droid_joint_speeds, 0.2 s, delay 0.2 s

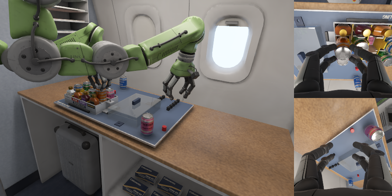R joints 31 -8 83 39 132 147 -51, 487 -387 186, 10 15 -98, -82 57 0, 50, tips 18 -33 147, 18 33 146, -18 33 146, -18 -33 147. L joints -31 -25 78 63 120 144 63, 427 1 147, 10 0 -100, -1 100 0, 31, tips 18 24 146, 18 -24 146, -18 -25 146, -18 25 146. Torso joints 756. Base. Camera -151 -629 435, 79 48 -38, 54 -84 5

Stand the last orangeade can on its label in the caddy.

[0.00, 0.00, 0.00, 0.00, 0.00, 0.00, 0.00, 0.60, 0.000, 0.000, 0.000, 0.000, 0.000, 0.000, 0.000, 0.000, 0.000, 0.000, 0.000, 0.000, 0.00, 0.03, -0.20, 0.08, 0.12, -0.16, 0.12, 0.87, 0.000, 0.000, 0.000, 0.000, 0.000, 0.000, 0.000, 0.005, 0.000, 0.000, 0.000, 0.000, 0.000, 0.000, 0.000, 0.00]
